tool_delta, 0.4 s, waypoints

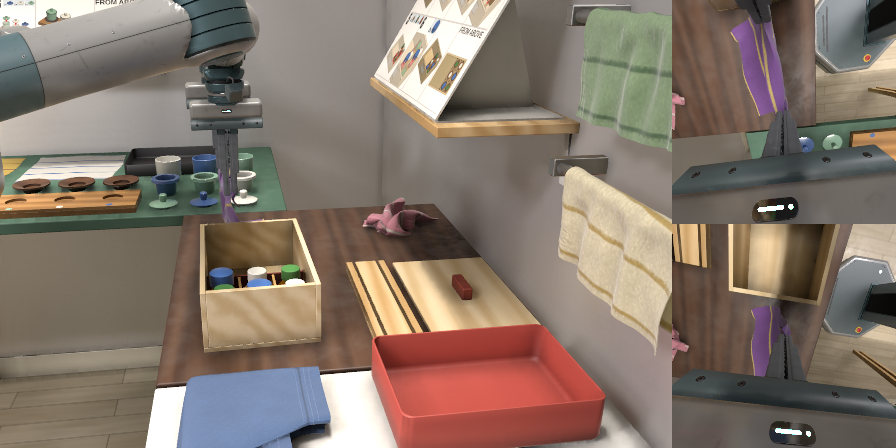R -200 390 1232, 0 100 -1, -98 0 -19, 2. L -240 382 1389, 0 100 0, -98 0 -19, 2. Base. Camera 532, 0 35 94, 100 0 0

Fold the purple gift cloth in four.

R505514525500500497498 L504519524500500497502 B500500500
